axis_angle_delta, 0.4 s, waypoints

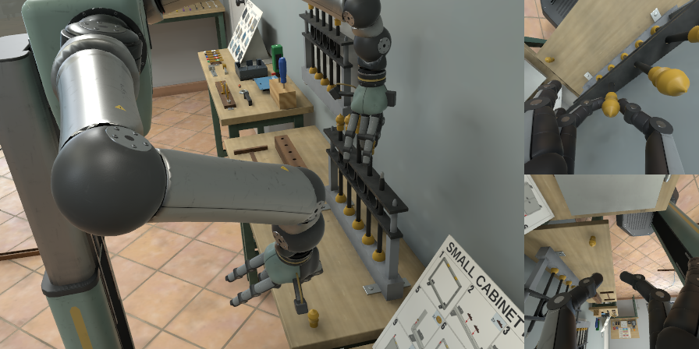R 319 -299 998, 1 51 -86, -100 1 -1, 24, tips 0 -22 145, 23 102 129, 0 20 147, -23 103 129. L 591 -21 1106, 1 0 -100, 71 71 0, 15, tips 0 16 144, 23 -78 145, 0 -16 146, -23 -78 145. Base. Camera 178 -1009 1618, 14 87 -48, 98 -20 -8

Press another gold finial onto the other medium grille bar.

right position: 0.0 0.0 0.0; rotation: -0.99 -0.08 0.07 0.1; gripper: 2.5; thumb: 0.0 0.0 0.0; middle: 0.0 0.1 0.0
left position: -0.1 0.0 -0.7; rotation: 0.74 0.53 -0.42 0.1; gripper: 0.0; thumb: 0.0 -2.5 -1.3; index: 0.0 0.0 0.0; middle: 0.0 3.9 -2.4; ring: 0.0 0.0 0.0
base: 0.0 0.0 0.0
